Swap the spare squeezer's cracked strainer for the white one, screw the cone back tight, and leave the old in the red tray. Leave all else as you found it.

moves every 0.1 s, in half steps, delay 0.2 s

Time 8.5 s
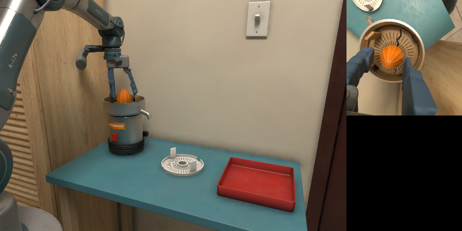C516 R443557497500600500401500487068e422470407

R501502498500500500460
R498496496500500500460
R499496497501500498460
R498498499501500498460
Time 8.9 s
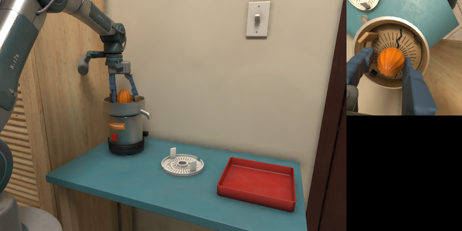C516 R444559497500600500401500487068e422471407

R497498498500500500490
R497498498500500500490
R497498498500500500490
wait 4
R502498489500454500500
R509498479500410500500
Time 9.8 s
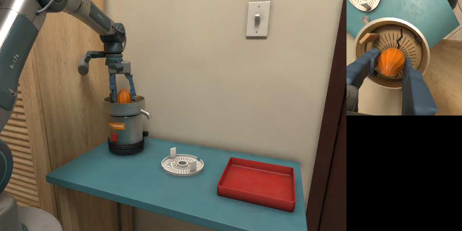C516 R444559497500600500401500487056e422471407

R512498477498388499500
R517498480498388499500
R520498484498388499500
R524498489499390497500
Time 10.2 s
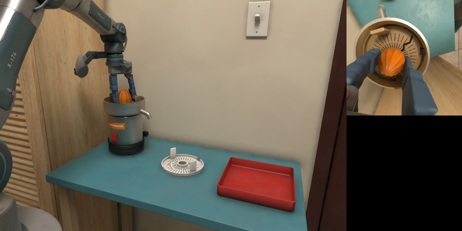C516 R446559494500600501420500439056e423469405

R525498495498390496500
R525498497498390496500
R524498503499390497500
R523498508499390497500
